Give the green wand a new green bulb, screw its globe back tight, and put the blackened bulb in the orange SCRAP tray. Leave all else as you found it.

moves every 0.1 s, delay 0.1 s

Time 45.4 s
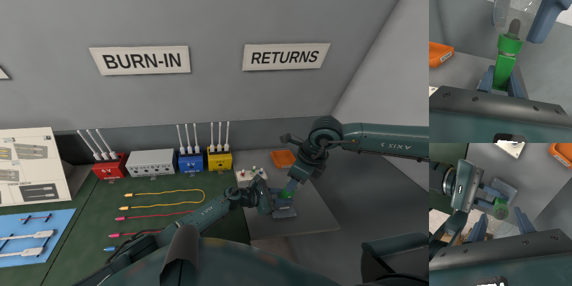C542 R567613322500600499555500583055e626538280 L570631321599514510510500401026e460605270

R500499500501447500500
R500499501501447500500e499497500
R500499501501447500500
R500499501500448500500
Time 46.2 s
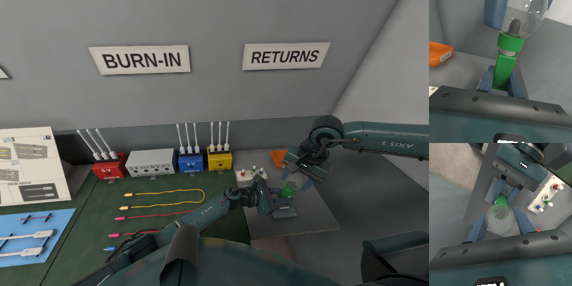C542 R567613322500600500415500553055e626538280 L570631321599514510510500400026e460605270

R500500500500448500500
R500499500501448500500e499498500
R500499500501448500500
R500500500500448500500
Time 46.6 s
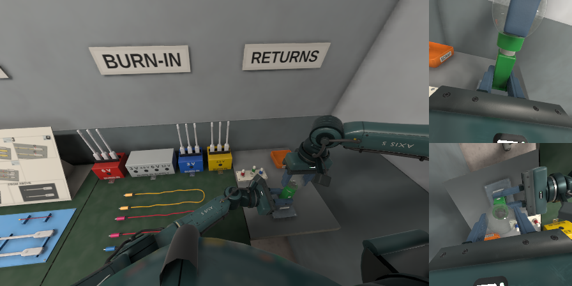C542 R567612322500600500403500476055e626537280 L570631321599514510510500400026e460605270

R500500500500454500500
R500500500500464500500
R500500500500478500500
R500500500500491500500
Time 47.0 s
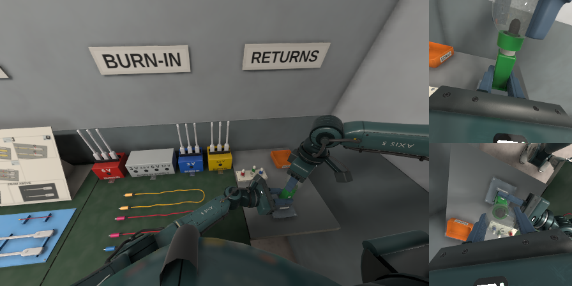C542 R567612322500600500430500429055e626537280 L570631321599514510510500400026e460605270

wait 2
R500500500500500500500
hold
R500496500
R500488500
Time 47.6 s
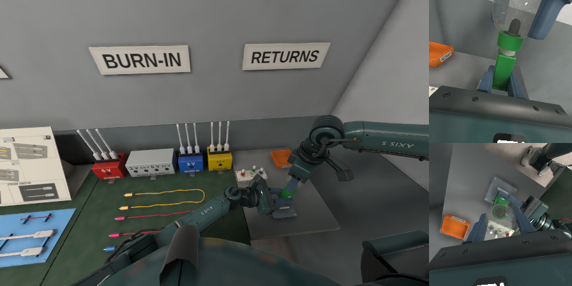C542 R567612322500600500431500428055e626537280 L570631321599514510510500400026e460605270

R501479500e501493496
R501471501500502500500
R504473506500505500500
R510483513500508500500
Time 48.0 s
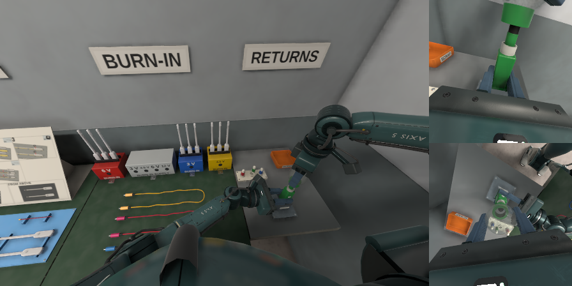C542 R567602323500600500429500430055e626535278 L570631321599514510510500400026e460605270

R517495523500511500500
R524503532500514500500
R527511536500517500500
R527518536500518500500
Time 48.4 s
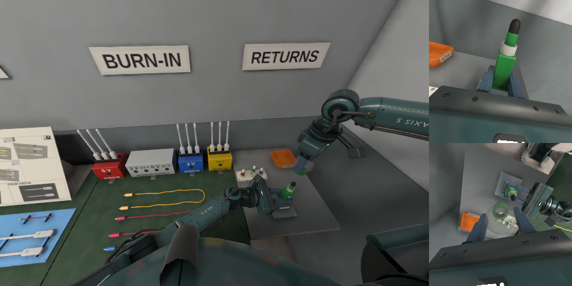C542 R576601334500600500417499444055e626535280 L570631321599514510510500400026e460605270

R523528531500518500500
R517538523501518499500
R510546514501517499500e492505514
R504550507500516500500
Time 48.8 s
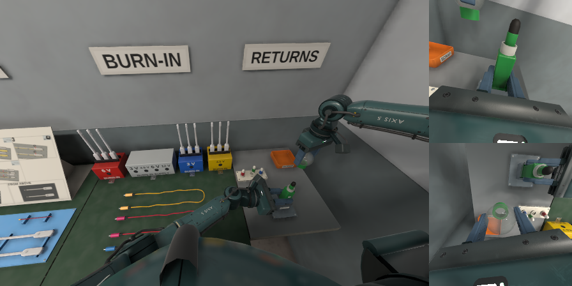C542 R585617346500600499404500472055e622537286 L570631321599514510510500400026e460605270

R501550502500512500500
R500550500501506500500
R500544500e492518510
R499534499e494516507
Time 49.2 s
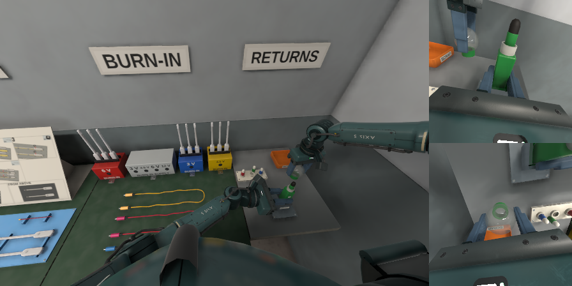C542 R586636347500600500401500483055e618544292 L570631321599514510510500400026e460605270

R499523500
R500515500
R500509500
hold
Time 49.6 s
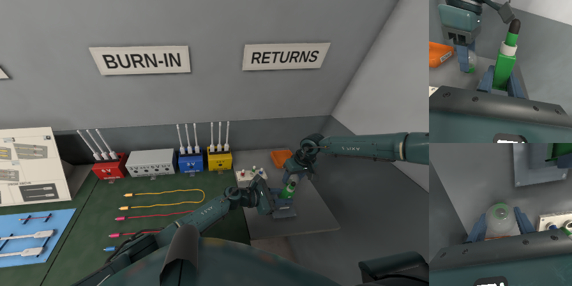C542 R586646347500600500402500483055e617547294 L570631321599514510510500400026e460605270

hold
R500502500499500500513
R500500500
R499492500
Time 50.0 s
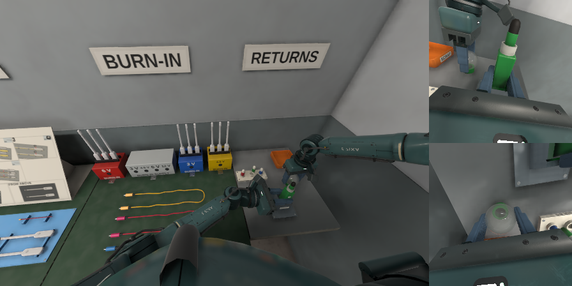C542 R586646347500600500401500483065e616547294 L570631321599514510510500400026e460605270

R499481500
R500469500
R501459500500500500464
R501454499500502500500
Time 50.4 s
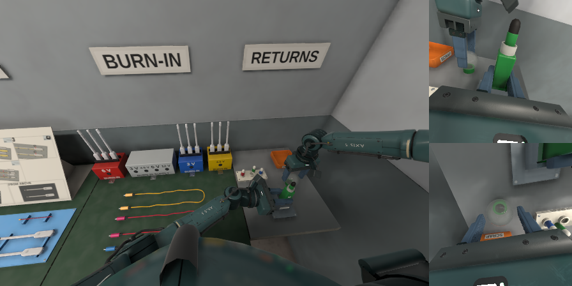C542 R586633347500600500401500483064e620543290 L570631321599514510510500400026e460605270

R500454499500505500500
R498457498499515500500
R496460495499525500500
R492465489500529500500e505490490
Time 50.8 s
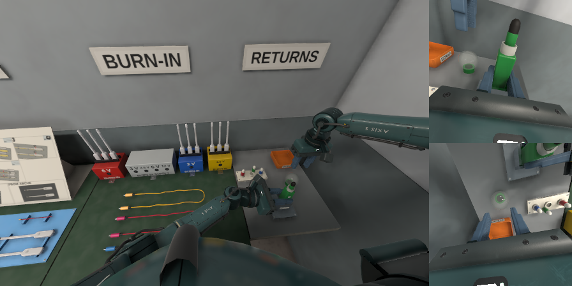C542 R585616346500600500400500500033e623539284 L570631321599514510510500400026e460605270

R487470482500530500500
R482479475499530500500
R478487471499531500500
R477494470500530500500
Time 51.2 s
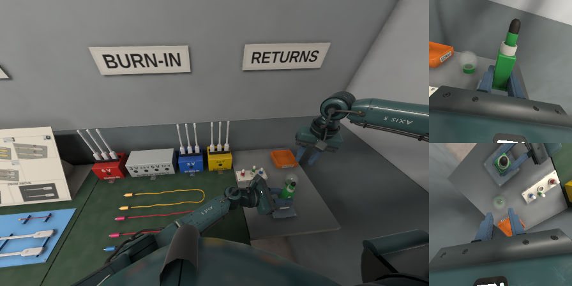C542 R578604337500600500410500544032e626536280 L570631321599514510510500400026e460605270

R477499469500530500500
R479505472499528501500
R483512477499525501500
R490521487500518500500
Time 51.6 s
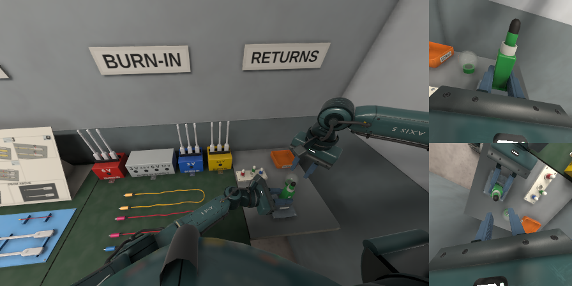C542 R569605325500600500437500578032e627538278 L570631321599514510510500400026e460605270

R495527495500511500500e496502507
R499524499e497501506
R500516500500501500477
R500508499
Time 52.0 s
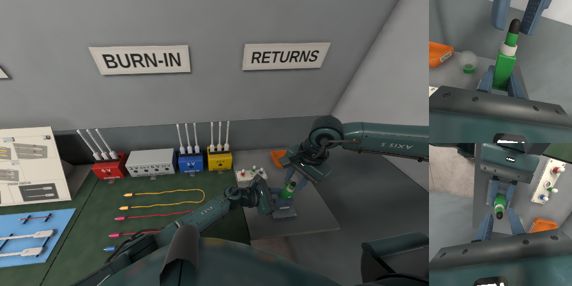C542 R567615322500600500449500586031e625539280 L570631321599514510510500400026e460605270

hold
R500500500
hold
hold
R500500501500500501495
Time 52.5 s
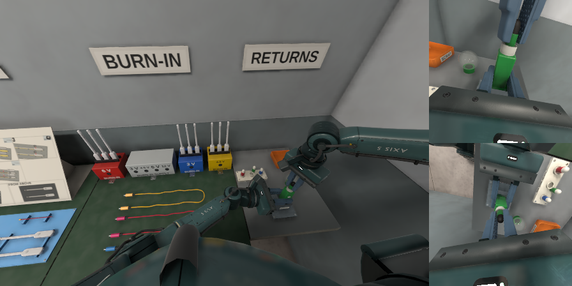C542 R567616322500600500449500586013e625539281 L570631321599514510510500401026e460605270

hold
hold
hold
hold
R500494501
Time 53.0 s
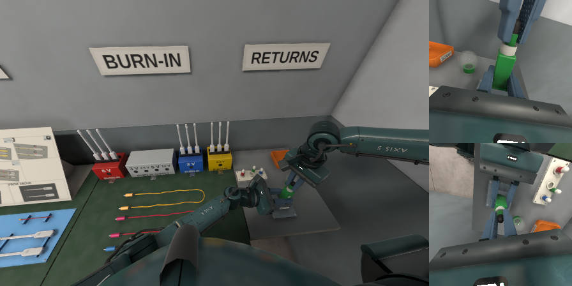C542 R567616322500600500449500586013e625539280 L570631321599514510510499400026e460605270

R500488501500501500500
R499482502500503500500
R499479505501506500500
R500478512501511500500
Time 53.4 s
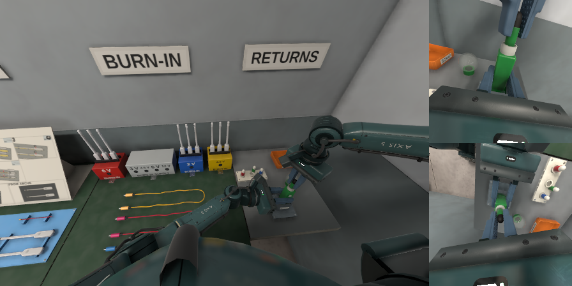C542 R567609324500600500455500589013e626538280 L570631321599514509510500400026e460605270

R501487518500515500500
R500502522500517500500
R500508523500517500500
R501506523500517500500
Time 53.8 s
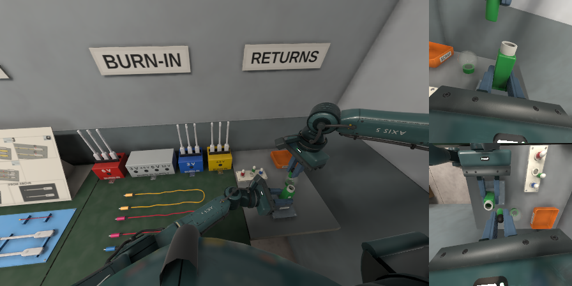C542 R567609333500600500479500598013e623537285 L570631321599514510510500400026e460605270

R501505523500518500500e491497514
R500506523500518500500e490495514
R500507523500517500500
R500509521501517500500
